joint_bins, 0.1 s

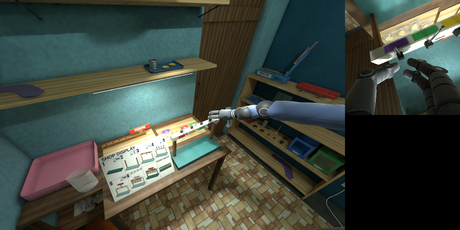R joints 100 78 -120 114 -18 -13 30, 817 -454 319, 73 30 -62, -6 93 37, 14, tips 0 -19 176, 15 21 178, -15 12 176. Torso joints 860. Base. Head -11 37. Camera 140 -26 909, 78 -14 -61, -18 -98 -1

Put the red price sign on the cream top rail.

134 122 123 127 127 126 127 30 128 127 129 128 128 128 128 130 129 127 128 128 128 128 128
